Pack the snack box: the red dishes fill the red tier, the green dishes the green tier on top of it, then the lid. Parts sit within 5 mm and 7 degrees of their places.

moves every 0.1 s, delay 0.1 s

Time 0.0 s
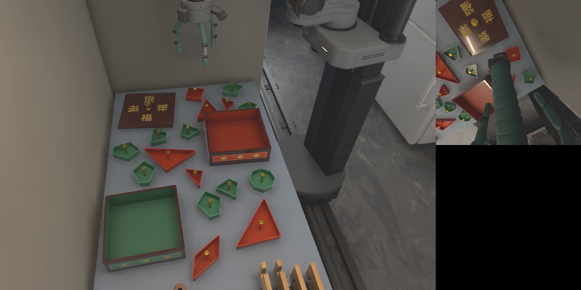C546 R484655509501600500469500595128e536557524

hold
B501503500
B502511500
B503522500
B506532500
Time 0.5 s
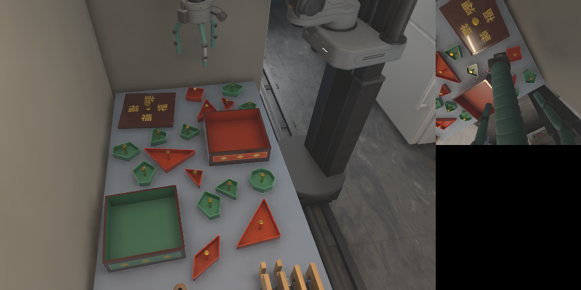C546 R484655507501600499469501595128e536557522

B508542500
B508550500
B510556500
B511561500
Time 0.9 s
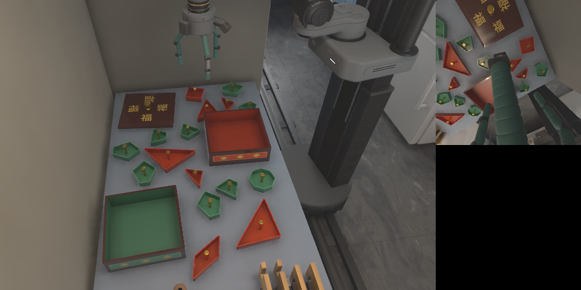C546 R487655487501600500469501595128e539557505

B511564500
B512566500
B511564500
B510561500
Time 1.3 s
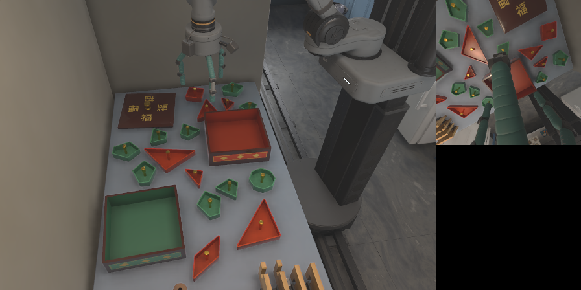C546 R492655458501600500469500595128e543557476

B510557500
B510551500
B508543500
B505535500
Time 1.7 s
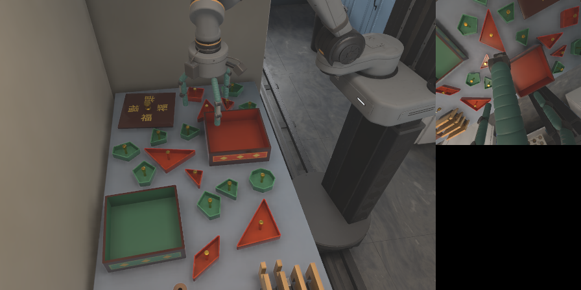C546 R495655433500600500469500595128e546557451

B504525500
B503514500
hold
hold
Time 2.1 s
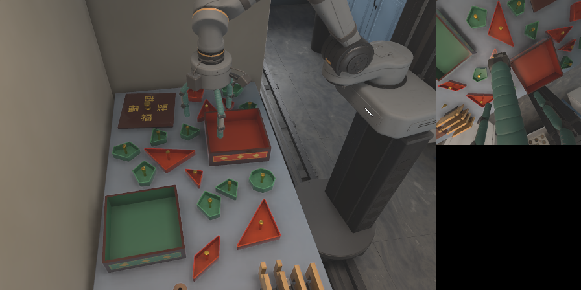C546 R497655424500600500469500595128e548557439

hold
hold
hold
hold
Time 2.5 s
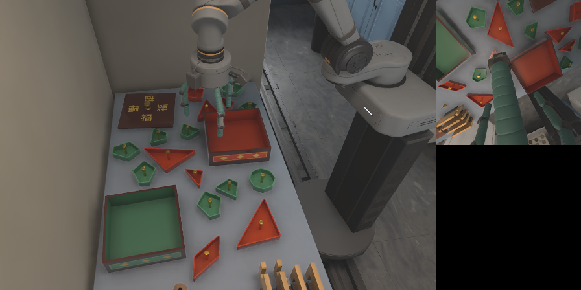C546 R497655425501600500469500595128e548557439

hold
hold
R500504500e500504500
R500511500e500511500
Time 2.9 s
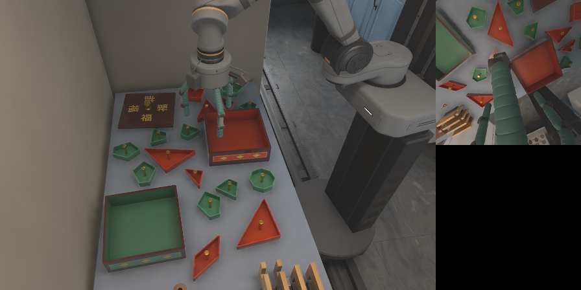C546 R497655424500600500469500595128e548557439

R500519500e500518500
R500524500e499522500
R500525500e499523500
R500523500e500522500
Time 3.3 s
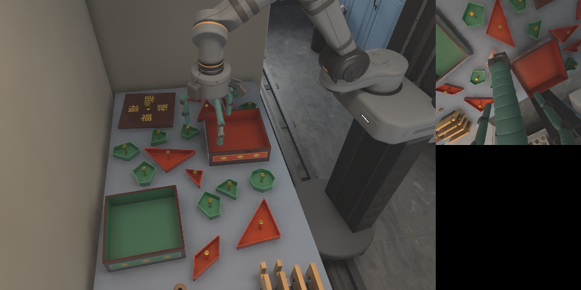C546 R497664424501600500468500595128e548564439

R500518500e501520500
R500510500e502514500
hold
hold
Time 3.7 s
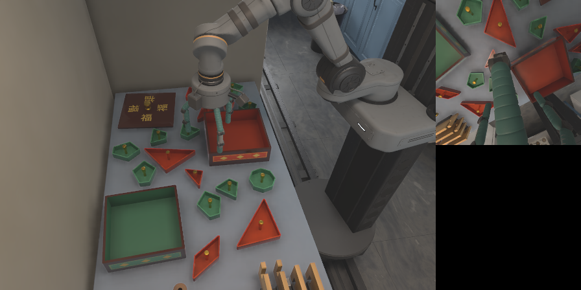C546 R497671424501600500469500595128e548572439

R500500500
hold
R500500500500500500460
R500494500500500500460
R500483500500500500460
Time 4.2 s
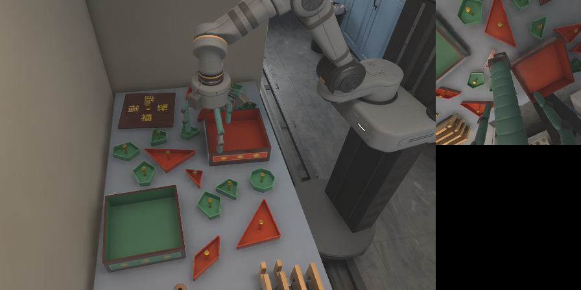C546 R497670424501600500469500595128e548572439

R502482512500501500500
R506490531500503500500
R508502546500507499500
R509512552500510499460
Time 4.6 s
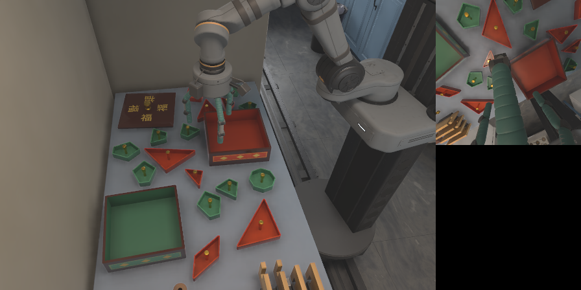C546 R498664430500600500470500595121e552570443

R509519552500512499460
R509521551500512500460
R509521551500512500460
R509521551500513500460
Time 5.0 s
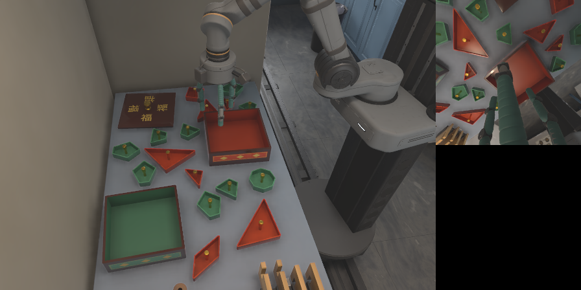C546 R501670450501600499485501599091e552568455

R509521551501513500460
R509521550501512500460
R509521550501512500500
R509522550500513499500
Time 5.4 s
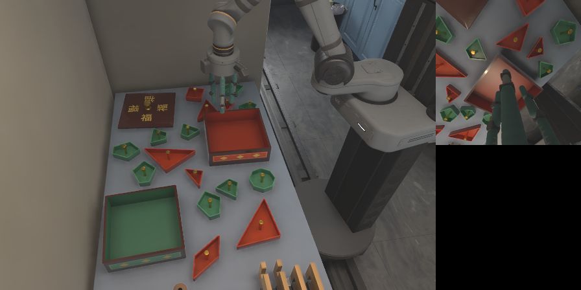C546 R505681475500600499506501600050e550570467

R508523550500512500500
R508523550501510500500
R507521540501507500500
R505518527
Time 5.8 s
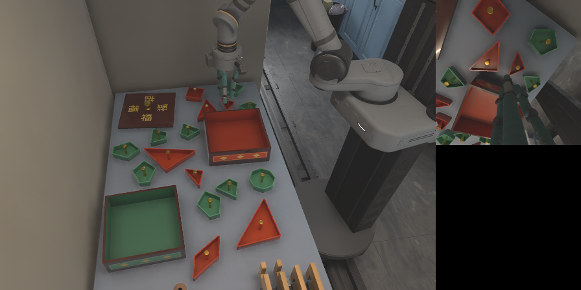C546 R509691497501600499524501597029e545574482

R502512514
R501505505
hold
hold
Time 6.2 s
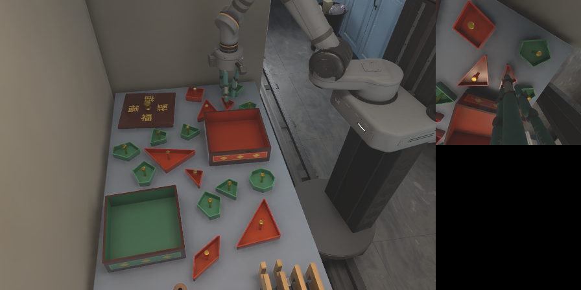C546 R510697505501600499526501597029e543577488

R499501500
R499507500500501500500
R499513500
R499516500
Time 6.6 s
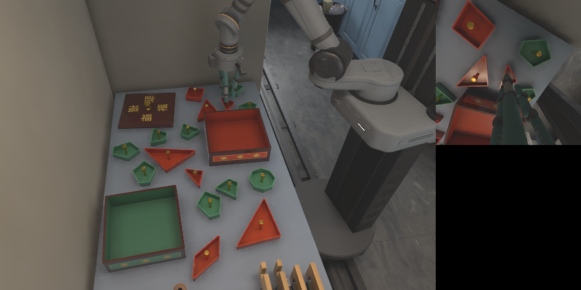C546 R510698505501600499527500596029e542578488

R499515500500500500480
R500509500
R500504500
hold
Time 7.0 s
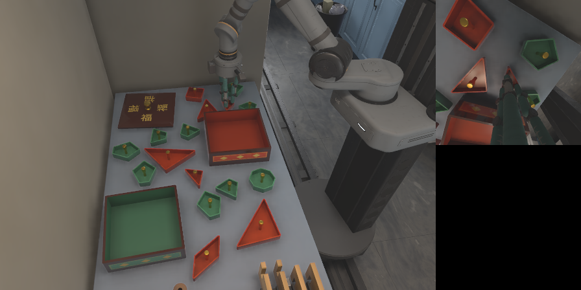C546 R510704505501600499527500596025e539581490

hold
hold
hold
hold
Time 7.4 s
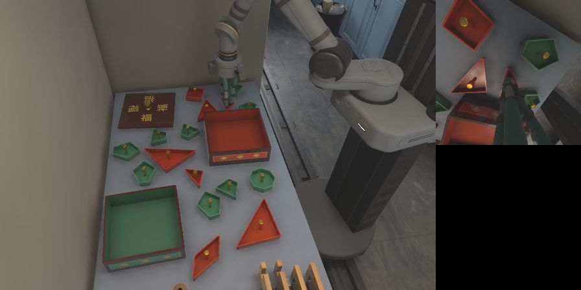C546 R510704505501600499527500596012e539582490

R500490500500500500506
R500480499500501500500
R499475495500505500500
R498476491500511500500
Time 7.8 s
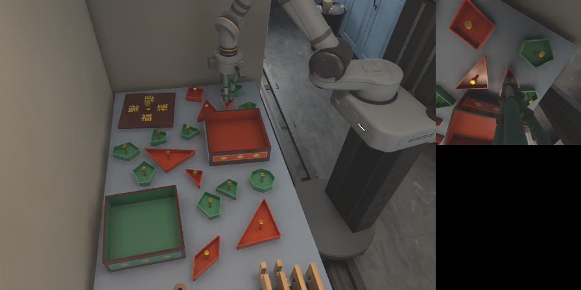C546 R510698505501600499528500596012e541579489

R497482489500515500500
R497489490500518499500
R497493491500519499500
R497493491500519500500
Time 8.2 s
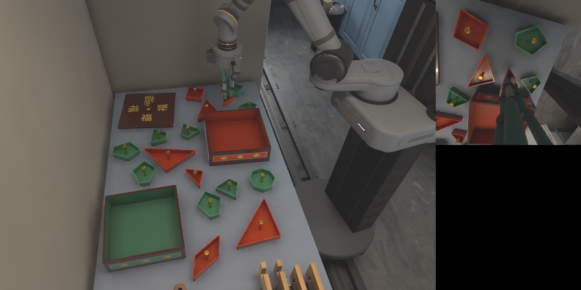C546 R508691500501600500550500586012e545575483

R498493490500518500500
R498493490500518500500
R497494490500518500500
R497494490500518500500
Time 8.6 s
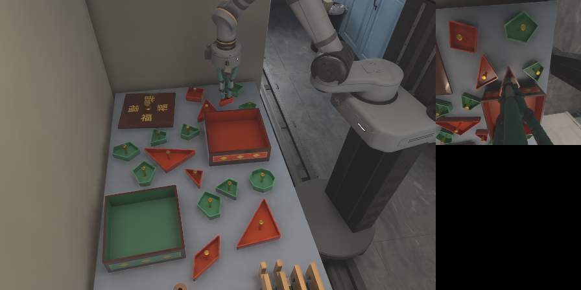C546 R507688496501600499573500569012e546574479

R497494490500518500500
R497494490500519500500
R497495489500519500500
R497495489500518500500
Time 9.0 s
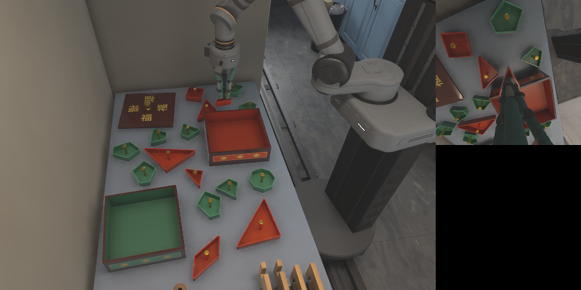C546 R506686492501600499589500546012e547573475

R498495489500518500500
R498495490500518500500
R497495490500518500500
R497495489500518500500
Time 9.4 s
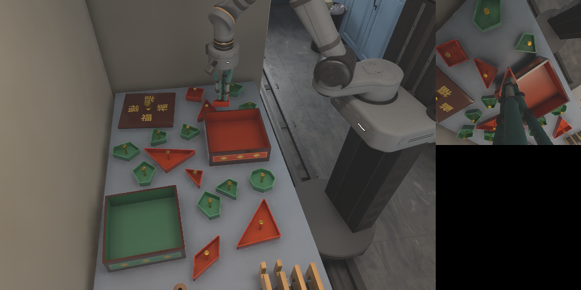C546 R505684487501600499598499519012e547573471

R497496489500519500500
R497496489500519500500
R497496489500518500500
R497497488500518500500
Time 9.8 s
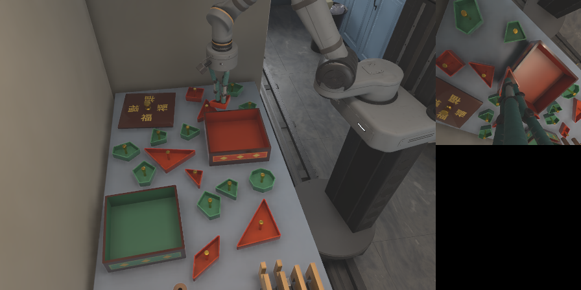C546 R504682482501600499600499491012e548572467

R497499487500518500500
R496501487500517500500
R497507489500513500500
R498512492500508500500
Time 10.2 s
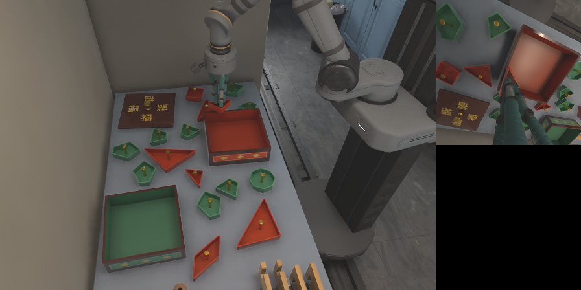C546 R502682477500600499594499465012e548573464

R499510496500504500500
hold
hold
hold
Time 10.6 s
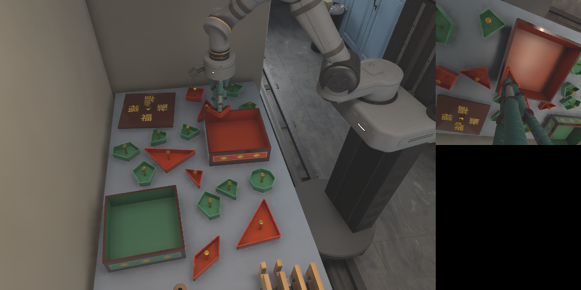C546 R502685475501600499592499460012e546574462

hold
R500503500
R500507499
R500514499
R499519500
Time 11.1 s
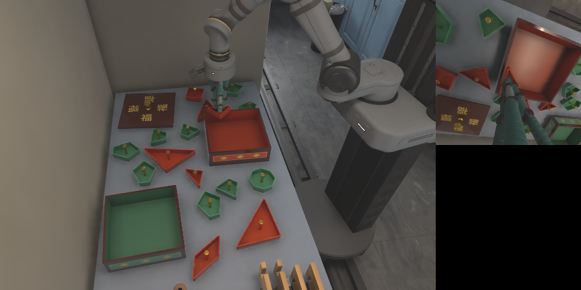C546 R502686475501600499592499460012e545575463

R500521500
R500520501
R500518501
R500515501
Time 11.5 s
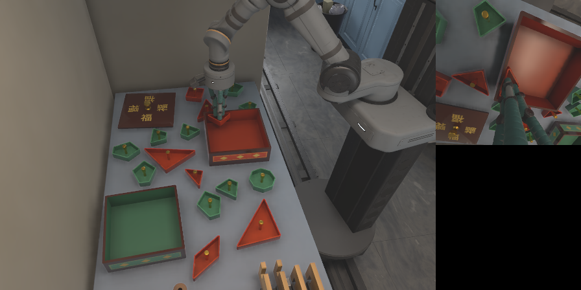C546 R502695475501600499592499460012e541579464

R500510501
R500506501
hold
hold
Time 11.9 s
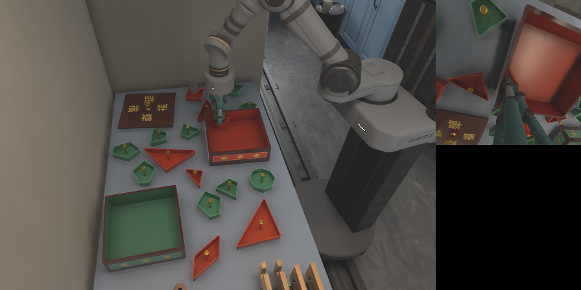C546 R502700476501600499592499460012e538582465

R500500500500500500510
R500500500500500500503
hold
R500493500
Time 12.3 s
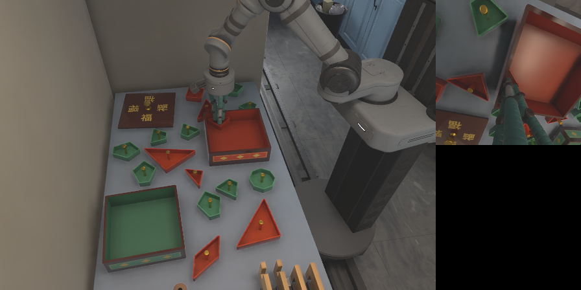C546 R502700476501600499592499460016e538582465

R499483500
R497469494
R495461485500500500506
R491468471
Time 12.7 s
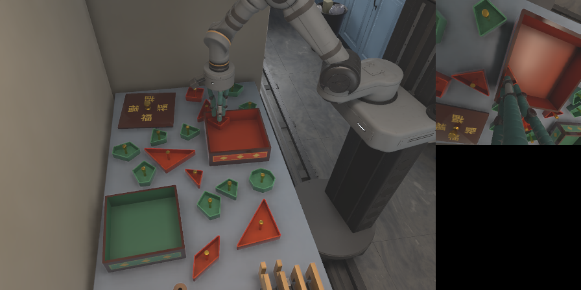C546 R501693475500600499592499460021e542578463

R487483458
R484495450
R484501448
R484505449
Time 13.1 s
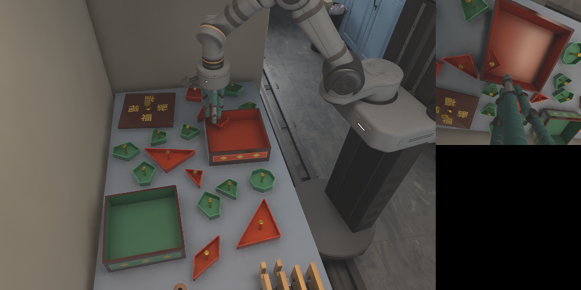C546 R496684458500600499592499460028e544576453

R484507450
R484508450500499501500
R484510450
R484513452
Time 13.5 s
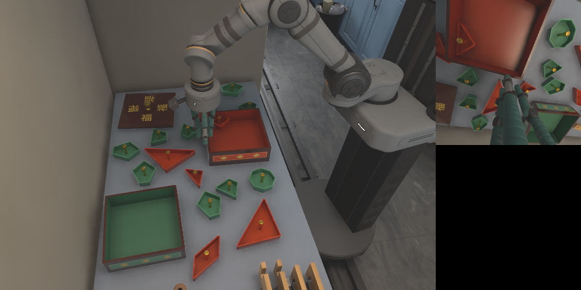C546 R490686436501600500592499461028e539581440

R485517454
R489519467
R494519482
R497512494
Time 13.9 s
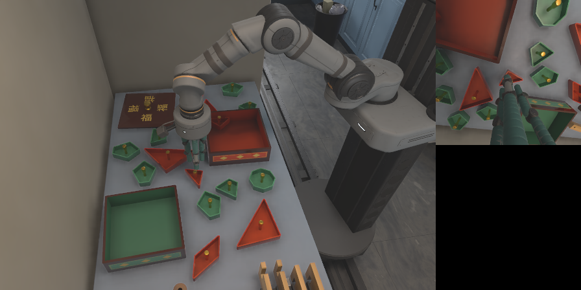C546 R484693417501600500592499461028e534591429

R499504499
hold
hold
R499507500
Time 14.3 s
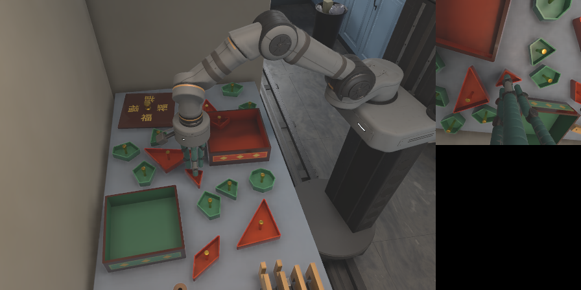C546 R483697415500600500592500461028e533593428

R499514500
R500517500
R500515500500500500481
R500509500
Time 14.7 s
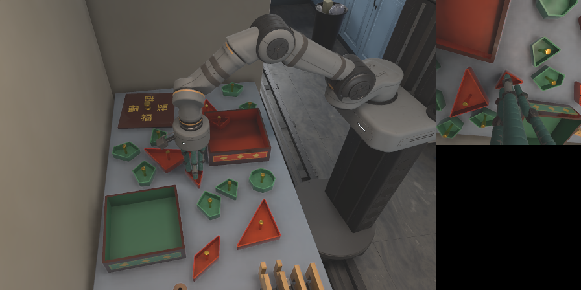C546 R483701415500600500592500461028e531595427

R500504500
hold
hold
hold
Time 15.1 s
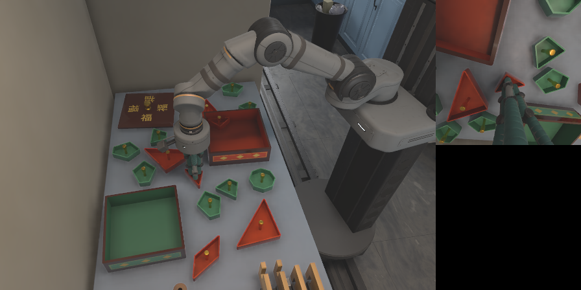C546 R483704415500600500592500461013e530597427

R500489500500500500496
R500478500500499500500
R501469501500494500500
R502466503500488500500
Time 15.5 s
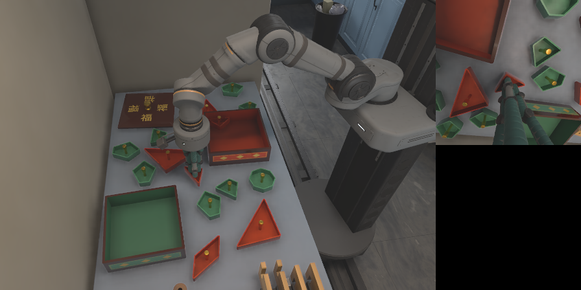C546 R483699415500600500592500461012e532594427

R504472504500484499500
R506481506500482499500
R506487507500481500500
R507489508500481500500
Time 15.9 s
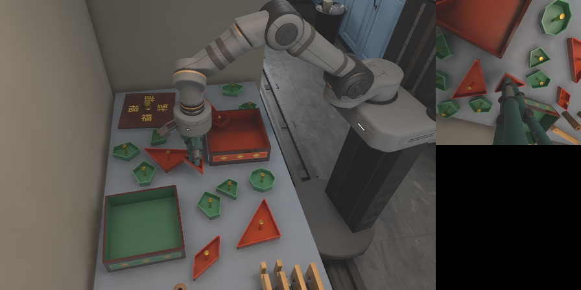C546 R485687417500600499599500483012e536587430

R508491508500481500500
R509493509500481499500
R510494510500482499500
R510495510500482500500
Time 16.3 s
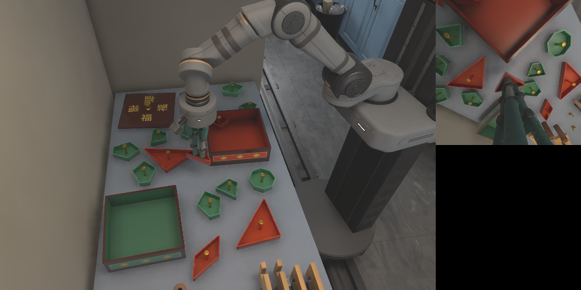C546 R488683420500600499599500512012e539582433

R510496510500481500500
R510496510501481500500
R510497511501481499500
R511498511500481499500
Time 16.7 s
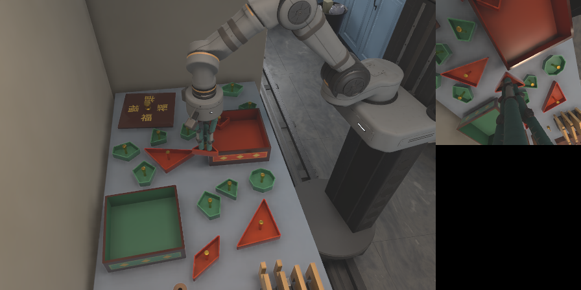C546 R492681425500600499592500540012e543578436

R511498511500482499500
R510498511500482500500
R510499510500481500500
R510500510500481500500
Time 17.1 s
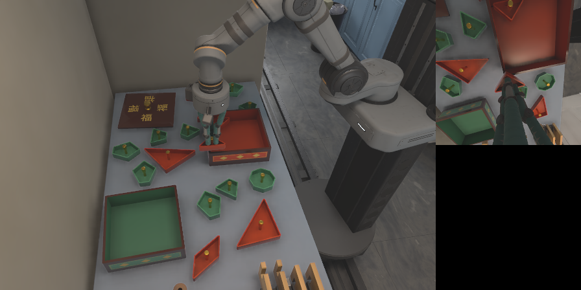C546 R497680430500600499577500564012e546575439

R510500511500481499500
R511500511500481499500
R511500511500482500500
R511500510500482500500
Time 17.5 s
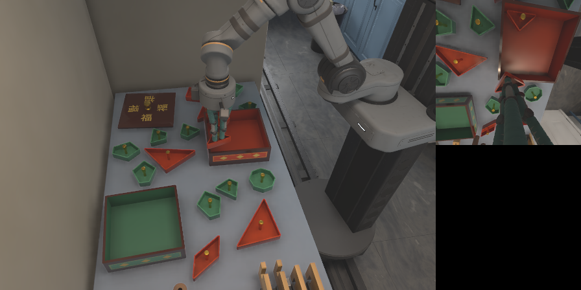C546 R501680435501600499555500584012e548572443

R510500511500481500500
R510501511500481499500
R510501511500481499500
R510501510500481500500
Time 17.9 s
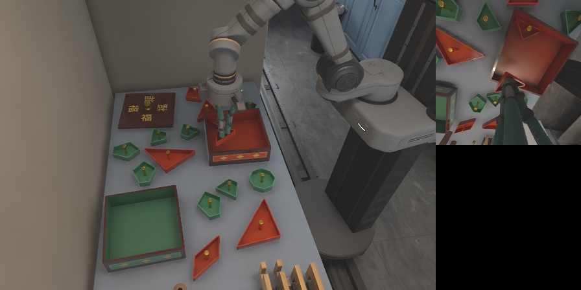C546 R506680439501600499529500596012e551570446

R511501510500482500500
R511500511500482500500
R510501511500481500500
R510501511500481499500
